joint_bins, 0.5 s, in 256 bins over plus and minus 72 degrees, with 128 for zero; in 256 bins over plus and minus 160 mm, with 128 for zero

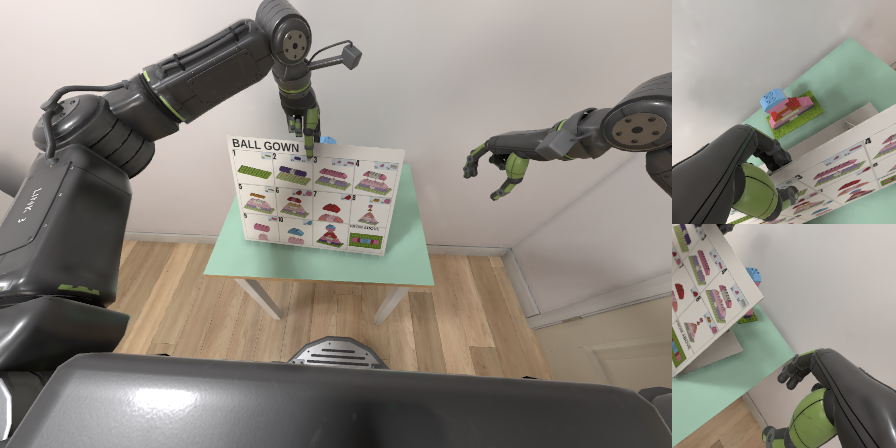R joints 62 71 -43 119 80 -77 19, 446 -285 1012, -1 0 -100, 91 42 -1, 54, tips 15 13 124, 24 81 125, 6 81 125, -10 41 66, -21 39 60. L joints 93 24 -77 81 79 -96 56, 530 83 1014, -39 -2 -92, -92 0 39, 15, tips 14 -32 124, 24 -61 126, 4 -61 125, -10 -42 57, -22 -41 52. Torso joints 385. Base. Head 3 55. Camera 95 2 1343, 57 3 -82, 5 -100 0

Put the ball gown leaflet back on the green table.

128 128 128 128 128 128 128 143 128 128 128 128 128 128 128 128 128 128 128 128 128 128 128 128 116 128 97 131 126 110 163 128 137 128 128 120 128 130 115 128 128 129 133 128 128 131 128 128 128 128 128 128
